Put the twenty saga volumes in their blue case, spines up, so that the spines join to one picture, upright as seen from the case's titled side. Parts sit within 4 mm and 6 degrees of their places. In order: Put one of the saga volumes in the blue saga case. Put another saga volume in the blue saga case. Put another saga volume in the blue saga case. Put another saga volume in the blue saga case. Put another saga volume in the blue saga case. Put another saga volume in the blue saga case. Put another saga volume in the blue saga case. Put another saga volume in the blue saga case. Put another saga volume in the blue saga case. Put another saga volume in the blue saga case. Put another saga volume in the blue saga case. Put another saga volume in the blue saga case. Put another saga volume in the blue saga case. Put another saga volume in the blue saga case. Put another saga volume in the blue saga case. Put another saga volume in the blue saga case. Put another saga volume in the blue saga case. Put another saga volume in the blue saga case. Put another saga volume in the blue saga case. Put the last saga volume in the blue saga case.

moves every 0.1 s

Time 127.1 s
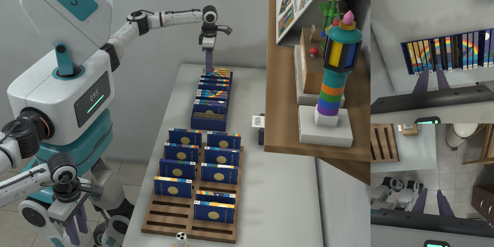C538 R418752449500600500465500406032e350697421 L517761685500600501485501401031e442700680

L496496436
L496500433499500500500
L496500432
L496500431
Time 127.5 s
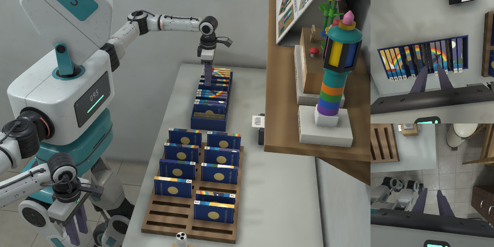C538 R418752449500600500465500406032e350697420 L515760657501600502485502401032e443700680

L496501431
L496501431
L496500432e530491486
Re499497500 L496500432e533487482
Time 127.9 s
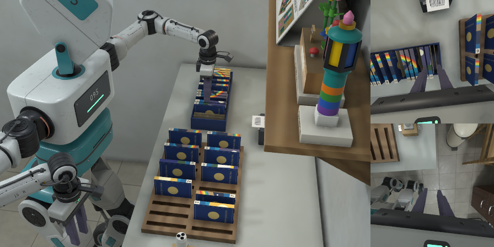C538 R418752449500600500465500406032e350696421 L513760627500600501485501401032e454697676

L496501432e536484477
L497500433
L496499433
L495500433
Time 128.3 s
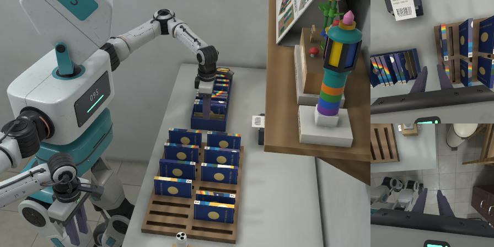C538 R418752449500600500465500406032e350697421 L512760598500600502485502401032e471691663

L496500433
L497500433e534490454
L497500432498500500500e531490448
L496500433e527492444
